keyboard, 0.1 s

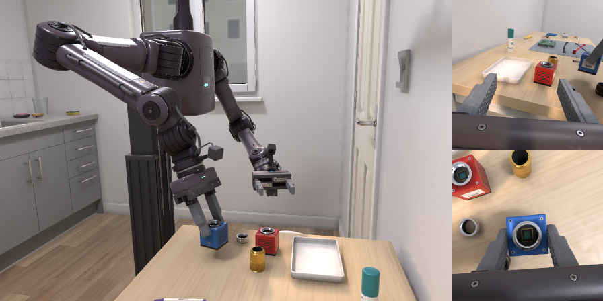R -39 315 722, 34 92 -21, -53 0 -85, 45. L 129 305 928, 3 0 -100, -100 0 -3, 74. Camera 1187, -1 20 98, 100 3 0

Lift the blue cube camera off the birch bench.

R> d12 r11 w13 q3 x10 L> a1
